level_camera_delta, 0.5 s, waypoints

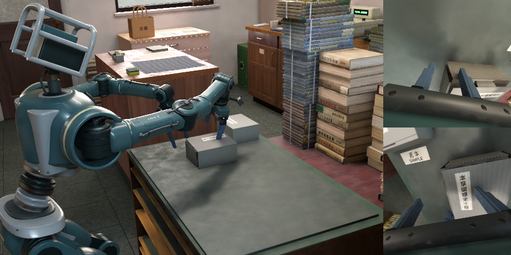R 52 607 1660, -22 95 24, 36 31 -88, 110. L -77 653 1638, 25 97 -5, 91 -22 36, 50. Base. Camera 726, -2 34 94, 100 5 0

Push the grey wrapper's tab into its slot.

R500504501500500500500 L500500500 B500500500
